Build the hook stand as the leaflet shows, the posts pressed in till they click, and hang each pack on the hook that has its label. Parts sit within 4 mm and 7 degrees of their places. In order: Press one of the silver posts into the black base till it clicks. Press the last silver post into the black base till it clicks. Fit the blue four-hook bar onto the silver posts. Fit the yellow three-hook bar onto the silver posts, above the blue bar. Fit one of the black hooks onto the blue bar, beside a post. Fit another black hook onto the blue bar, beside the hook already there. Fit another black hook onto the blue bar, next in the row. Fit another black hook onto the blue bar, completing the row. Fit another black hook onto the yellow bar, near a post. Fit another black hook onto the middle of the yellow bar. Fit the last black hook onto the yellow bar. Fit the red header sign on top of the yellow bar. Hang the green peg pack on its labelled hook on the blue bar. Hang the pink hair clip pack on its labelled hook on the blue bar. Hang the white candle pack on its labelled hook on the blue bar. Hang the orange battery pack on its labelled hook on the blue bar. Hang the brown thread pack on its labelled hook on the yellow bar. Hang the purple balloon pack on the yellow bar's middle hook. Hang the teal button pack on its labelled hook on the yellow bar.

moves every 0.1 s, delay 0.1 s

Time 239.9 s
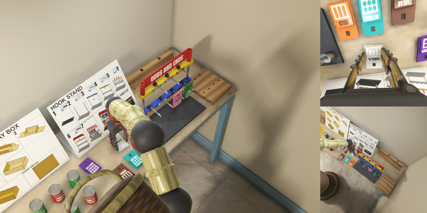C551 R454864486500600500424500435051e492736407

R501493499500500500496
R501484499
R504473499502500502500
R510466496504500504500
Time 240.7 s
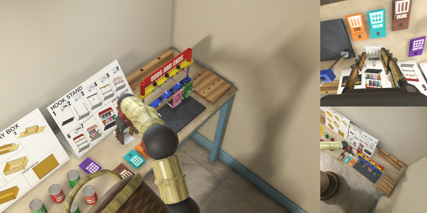C551 R467845484486598515425499434050e507720390

R553496500513499513500
R554500502513499512500
R554500502514499511500
R553499501514499511500
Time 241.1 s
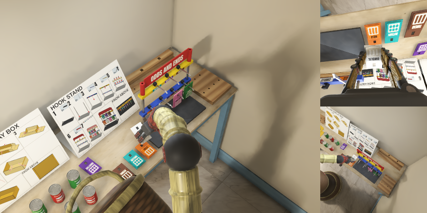C551 R489844484467589533426497433050e521718380

R552499500514499512500
R549499502514499512500
R545499505514499512500
R539499507514499512500
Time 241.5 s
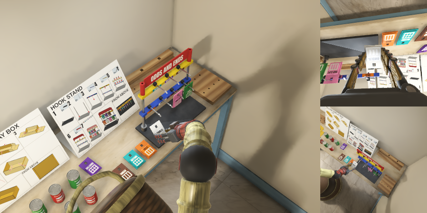C551 R510844485452573548427497431050e531724375

R533499508515499513500
R527498510515500513500
R522498512514500513500
R515498514514499512500
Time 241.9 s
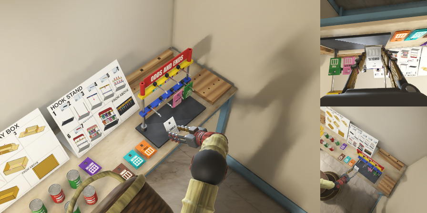C551 R523844490439551561428497430050e540734379

R510497516515499512500
R505497518515500513500
R503498518515500513500
R502498518514499513500
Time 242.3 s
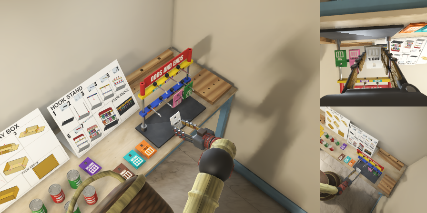C551 R526844498431525568429499429050e547746389

R500497518513499513500
R497497519512499511500
R493498517509499508500
R489498514505500505500
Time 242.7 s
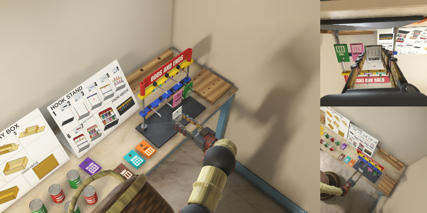C551 R526844506428504570430500428050e550756397

R489497509
hold
hold
R500498499
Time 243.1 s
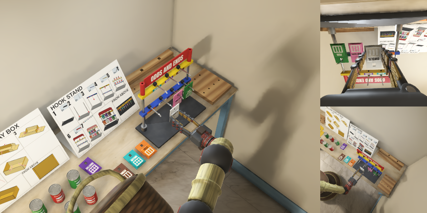C551 R523843509429500570430500429050e549760401

hold
hold
hold
hold
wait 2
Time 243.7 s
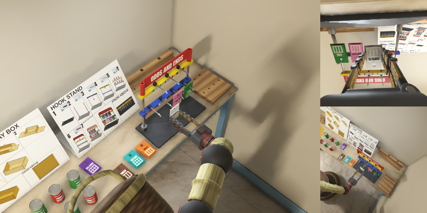C551 R523843509428500570430500428050e549760401

R499498498
hold
R499498498501500500500
hold
R500498499
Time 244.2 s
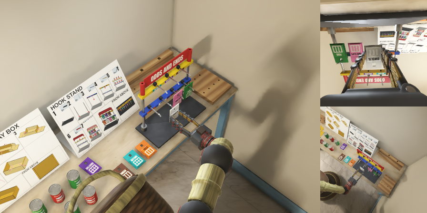C551 R523843509428500570430500428050e549760401

hold
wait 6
R499498500
R497498501500500501500
R496499503
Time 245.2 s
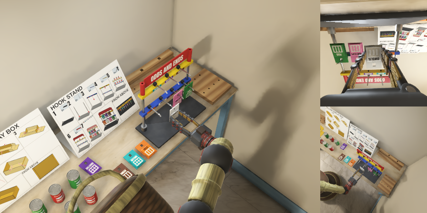C551 R523843510428500570430500428050e549761401

R495499503501500501500
R495498503
R496497502
R496497502
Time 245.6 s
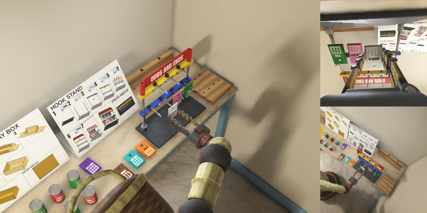C551 R521843511428498570430500428050e548762402

R496497502
R496496502
R497496502
R496496502
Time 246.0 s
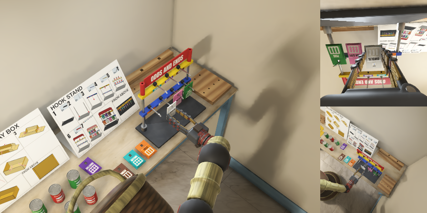C551 R519843513428498570430500428050e548761403

R496497503
R495498503
R496498503
R496498503
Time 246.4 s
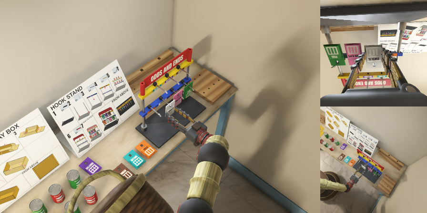C551 R517843515428499570430500428050e547762404

R496498502
R496498502
R496498503
R495499503
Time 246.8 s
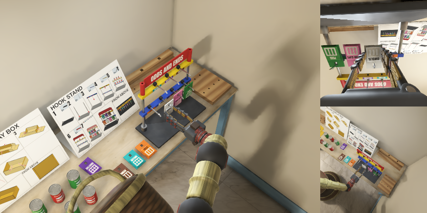C551 R516843516428498570430500428050e546762405

R495499503
R496499502
R497499501
R498500500
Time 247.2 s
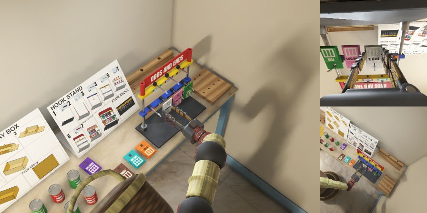C551 R514843518428498570430500428050e545763406

R499499500
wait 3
R500498498500500500510
hold
R500498499
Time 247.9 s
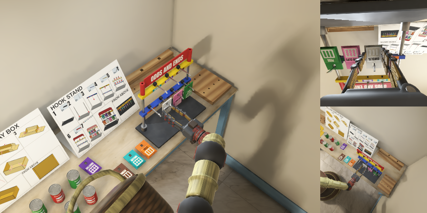C551 R514844518428499570430500428050e545763406

hold
hold
hold
R503498495
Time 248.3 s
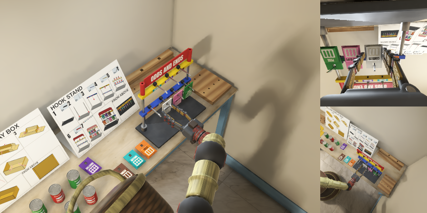C551 R514844518428499570430500428060e545763406

R510498489
R517499480499500499500
R522499471497500497500
R516500470495500494500
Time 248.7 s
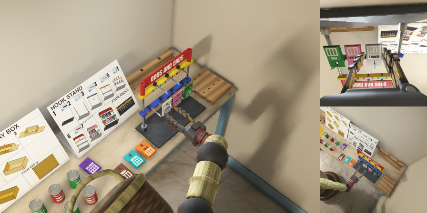C551 R519844512429500570430499429060e548760401

R501502476491499490500
R489503483488499487500
R484503487487499486500
R484503486486499486500
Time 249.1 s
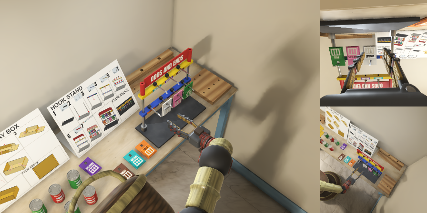C551 R519845503430520568430500428060e544749392

R485503486486500486500
R485502486487500486500
R485503486487499486500
R485503487487499486500
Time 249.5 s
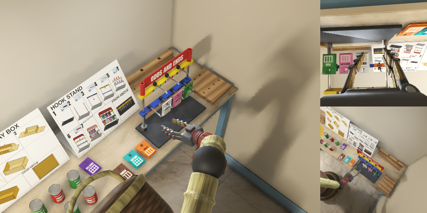C551 R513848498437547562430500428060e537738385

R485503487486499486500
R485502486486500486500
R485502486487500486500
R484503486487499486500
